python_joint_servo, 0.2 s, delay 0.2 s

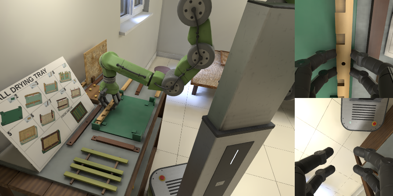R joints -4 -61 35 134 128 137 38, 192 -190 126, 0 0 -100, -7 100 0, 33, tips 18 -25 147, 18 24 147, -18 24 147, -18 -24 147. L joints 58 -21 37 88 132 130 -48, 248 476 44, -1 1 -100, 53 85 0, 17, tips 19 16 146, 18 -18 146, -18 -17 146, -18 16 146. Torso joints 801. Base. Camera -571 573 665, 78 -29 -56, -28 -95 10
right.servo_j([-0.078, -1.067, 0.604, 2.342, 2.233, 2.395, 0.671])
right.gripper.move(0.033)
right.move_thumb(0.018, -0.025, 0.147)
right.move_index(0.018, 0.024, 0.147)
right.move_middle(-0.018, 0.024, 0.147)
right.move_ring(-0.018, -0.024, 0.147)
left.servo_j([1.017, -0.372, 0.650, 1.532, 2.303, 2.275, -0.836])
left.gripper.move(0.017)
left.move_thumb(0.019, 0.016, 0.146)
left.move_index(0.018, -0.018, 0.146)
left.move_middle(-0.018, -0.017, 0.146)
left.move_ring(-0.018, 0.016, 0.146)
torso.move(0.801)
base.move(0.000, 0.000, 0.000)

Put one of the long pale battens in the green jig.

right.servo_j([-0.080, -1.067, 0.605, 2.341, 2.231, 2.397, 0.672])
right.move_thumb(0.018, -0.025, 0.146)
left.servo_j([1.026, -0.361, 0.623, 1.526, 2.340, 2.237, -0.818])
left.gripper.move(0.003)
left.move_thumb(0.019, 0.003, 0.141)
left.move_index(0.018, 0.003, 0.138)
left.move_middle(-0.018, 0.002, 0.138)
left.move_ring(-0.018, -0.001, 0.139)
